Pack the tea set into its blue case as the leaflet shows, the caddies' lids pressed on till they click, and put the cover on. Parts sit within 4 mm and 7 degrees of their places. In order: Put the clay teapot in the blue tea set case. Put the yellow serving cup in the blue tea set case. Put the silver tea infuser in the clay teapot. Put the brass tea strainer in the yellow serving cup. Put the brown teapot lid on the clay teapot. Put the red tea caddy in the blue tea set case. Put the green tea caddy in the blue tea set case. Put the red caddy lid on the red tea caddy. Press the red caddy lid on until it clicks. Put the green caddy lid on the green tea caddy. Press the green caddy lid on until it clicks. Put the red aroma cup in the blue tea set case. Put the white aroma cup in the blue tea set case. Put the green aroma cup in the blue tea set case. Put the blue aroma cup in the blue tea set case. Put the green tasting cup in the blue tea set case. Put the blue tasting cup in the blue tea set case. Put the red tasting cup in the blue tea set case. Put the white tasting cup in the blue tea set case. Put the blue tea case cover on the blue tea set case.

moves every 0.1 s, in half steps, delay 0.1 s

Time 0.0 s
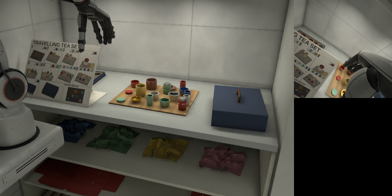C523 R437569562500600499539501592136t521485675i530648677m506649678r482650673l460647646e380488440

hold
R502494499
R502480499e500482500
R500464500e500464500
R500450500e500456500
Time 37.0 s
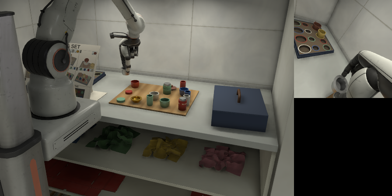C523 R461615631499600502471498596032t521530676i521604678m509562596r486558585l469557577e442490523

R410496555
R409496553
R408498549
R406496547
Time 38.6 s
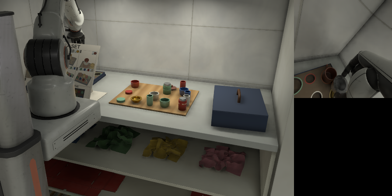C523 R381614672500600502471498596032t521530676i521604678m509562596r486558585l469557577e408513546

R461506525
R478510514
hold
hold
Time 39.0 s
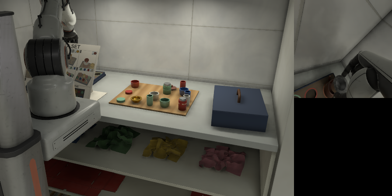C523 R373617677500600502471498596032t521530676i521604678m509562596r486558585l469557577e405519548

R503496497
R502498499
hold
R504502502
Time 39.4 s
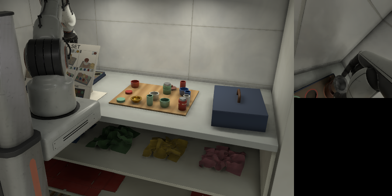C523 R373617677499600503471497596032t521530676i521604678m509562596r486558585l469557577e405519548

R505508503
R504518502
R503522497
R502524496
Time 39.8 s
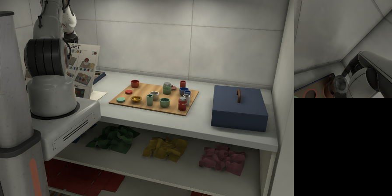C523 R374620678499600503471497596032t521530676i521604678m509562596r486558585l469557577e405521550

R500522497
R500522497
R500520497t500504500i500497500
R500516497t500501500i500499500
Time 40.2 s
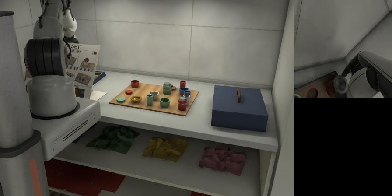C523 R374625678499600503471497596032t521530676i521604678m509562596r486558585l469557577e405524551

R500510497t500499500i500501500
R500506497t500499500
Rt500498500i500502500
Rt500498500i500503500
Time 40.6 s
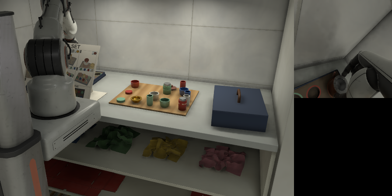C523 R374628678499600503471497596035t521527677i521605678m509562596r486558585l469557577e405524551

Rt500497500i500503500
Rt500497500m500500502r500500502l500499502
Ri500502500m500499506r500498504
Rm500499507r500499506l500500504
Rm500500506r500500506l500500504
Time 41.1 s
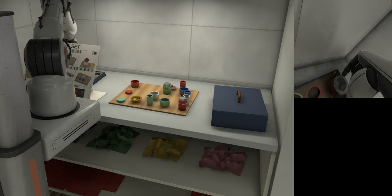C523 R374628678499600503471497596040t521524677i521609678m509561602r486557589l469556580e405524551

R503498497r500500503l501500502
R505496496r500500502l501500502
R505496496m500500501l501500502
Rr500500501
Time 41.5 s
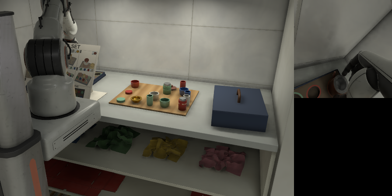C523 R374628677499600503471497596040t521524677i521609678m509562605r486557593l469556583e405524551

Rl501499501
hold
R500488497
R502472496
R508452491t500498500i500502500
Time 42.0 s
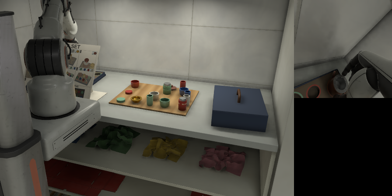C523 R374626677499600503471497596040t521524677i521609678m509562605r486557594l470556584e405523550

R522440479
R541440465
R561448449t501499500
R578460440
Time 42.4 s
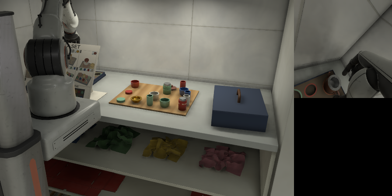C523 R382614671499600504471496596043t521522677i521611678m509562605r486557594l470556584e410509543

R582474436
R588484437
R588488437
R591492437
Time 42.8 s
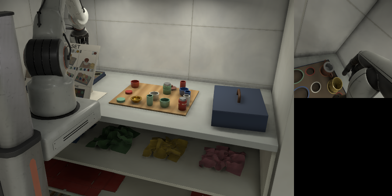C523 R401609657499600504471496596043t522522677i521611678m509562605r486557594l470556584e418496533

R588496437
R589498435
R589498435
R587500432
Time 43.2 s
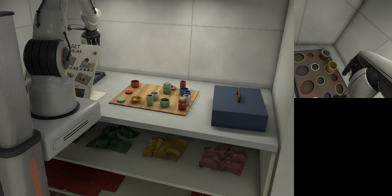C523 R419608644499600504471496596043t522522677i521611678m509562605r486557594l470556584e425488525

R586502428
R583500428
R579500426
R576502420
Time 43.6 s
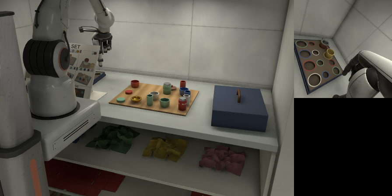C523 R435608631499600504471496596043t522522677i521611678m509562605r486557594l470556584e431483516

R572502418
R571502417
R568502414
R564504415
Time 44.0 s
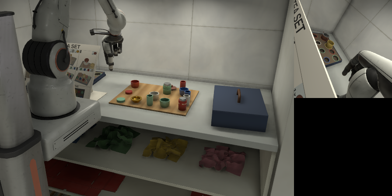C523 R452608611499600504471496596043t522522677i521611678m509562605r486557594l470556584e435478506

R564508412
R562510412
R562512409
R563516410
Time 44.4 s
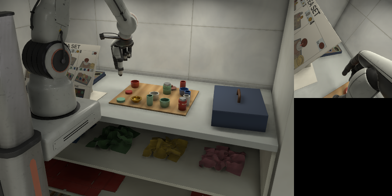C523 R464610595499600504471495596043t522522677i521611678m509562605r486557594l470556584e438476498

R563522413
R560530419
R558542423496500498500
R551550436
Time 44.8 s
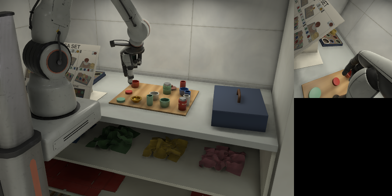C523 R477615577499600504471495596043t522522677i521611678m509562605r486557594l470556584e444476494

R538556452
R522550474
R510540487
R502524496
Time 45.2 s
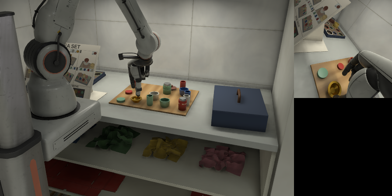C523 R484626568499600503471497596043t522522677i521611678m509562605r486557594l470556584e452480497

R500510497
hold
hold
hold
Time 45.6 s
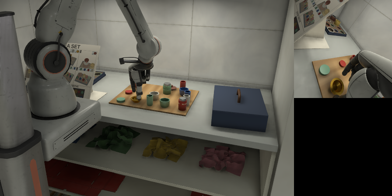C523 R484628568499600503471497596043t522522677i521611678m509562605r486557594l470556584e453481498

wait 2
R497500500
hold
R497500500
hold
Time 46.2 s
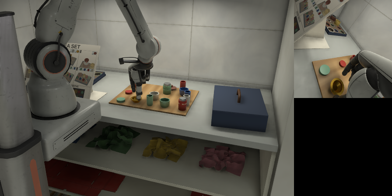C523 R484628568499600503471497596043t522522677i521611678m509562605r486557594l470556584e453481498

hold
R500506500
R502514499
R502520499
R502522499
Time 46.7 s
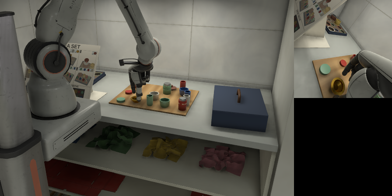C523 R484632568499600502471497596043t522522677i521611678m509562605r486557594l470556584e455482499

R500518500
R499512498
R499506498
hold
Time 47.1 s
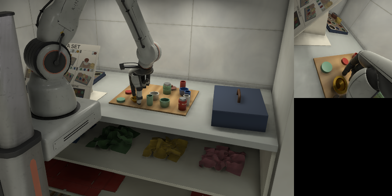C523 R484635568499600503471497596043t522522677i521611678m509562605r486557594l470556584e457484501

hold
Rt500504500i501497500
Rt500506500i501495500
Rt500506500i500495500
Rt500505500i500496500
